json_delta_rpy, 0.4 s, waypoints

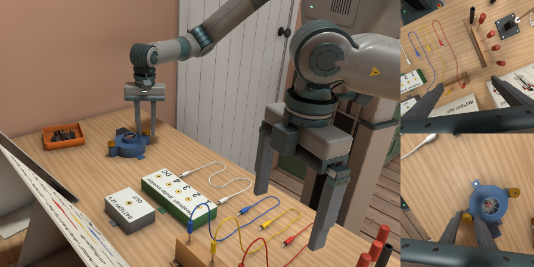R 584 -263 853, 0 0 -100, 93 -38 0, 36. L 579 428 1036, 0 0 -100, 0 100 0, 128. Base. Camera 915 746 1396, -42 -78 -46, -89 45 5

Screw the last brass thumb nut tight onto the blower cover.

{"right": {"position": {"x": -0.8, "y": 0.5, "z": -0.3}, "rotation": {"roll": -0.4, "pitch": -0.2, "yaw": 24.1}}, "left": {"position": {"x": -0.2, "y": -0.1, "z": 0.2}}}
